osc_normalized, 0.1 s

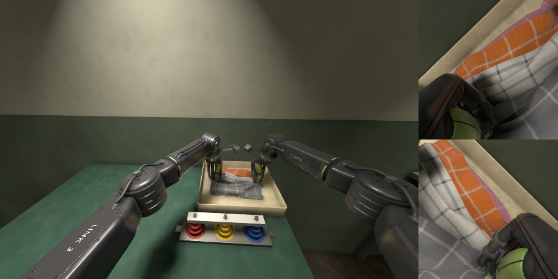R 637 -200 837, -35 2 -94, 93 14 -34, 0, tips 10 48 119, 20 46 122, 4 62 125, -13 56 122, -28 71 111. L 638 -17 836, -34 -2 -94, -93 16 33, 0, tips 11 -48 120, 21 -48 122, 4 -61 125, -13 -57 121, -28 -60 109. Base. Camera 117 3 1305, 90 4 -44, 4 -100 0

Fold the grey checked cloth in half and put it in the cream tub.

[0.010, -0.007, -0.009, 0.000, -0.024, -0.012, 0.45, 0.004, 0.006, -0.003, 0.002, -0.010, -0.004, -0.004, -0.006, 0.000, 0.005, 0.008, 0.001, 0.000, 0.000, 0.000, 0.007, -0.001, -0.001, 0.000, -0.039, -0.001, 0.42, 0.003, -0.007, 0.000, 0.005, 0.025, -0.003, 0.003, 0.030, -0.003, -0.006, 0.006, -0.002, 0.003, 0.007, 0.000, 0.000, 0.000, 0.000]
